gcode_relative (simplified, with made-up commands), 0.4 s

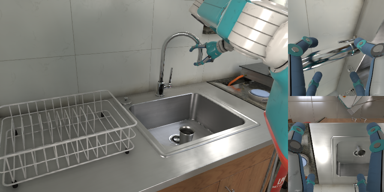R 417 41 537, 0 0 -100, 0 100 0, 126, tips 0 -73 123, 72 0 123, 0 72 123, -72 0 123. L 645 417 420, 44 74 -51, 42 -67 -61, 84, tips 0 49 123, 49 0 124, 0 -49 124, -49 0 124. Camera -468 367 686, 87 25 -42, 30 -95 4

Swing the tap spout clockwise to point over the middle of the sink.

T2 G91 G1 X-61.3 Y15.8 Z-0.4 A0.0 B0.0 C0.0 S84.1
